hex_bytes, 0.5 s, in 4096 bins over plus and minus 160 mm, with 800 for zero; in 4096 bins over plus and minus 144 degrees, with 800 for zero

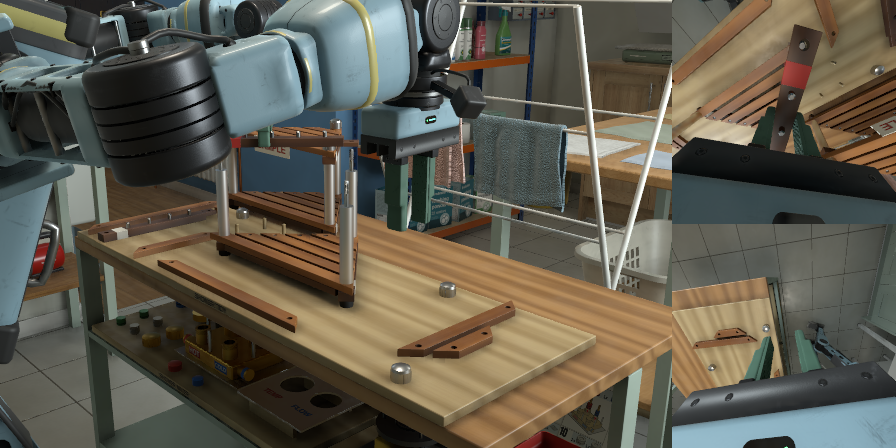R 78 241 828, 0 100 0, -68 0 -74, 31. L -129 271 1429, 1 100 0, 5 0 100, 25. Base. Camera 510, 0 29 96, 100 0 0

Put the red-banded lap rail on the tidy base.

800800800800800800B6D7FD7FE8688008077FBFF2800800800
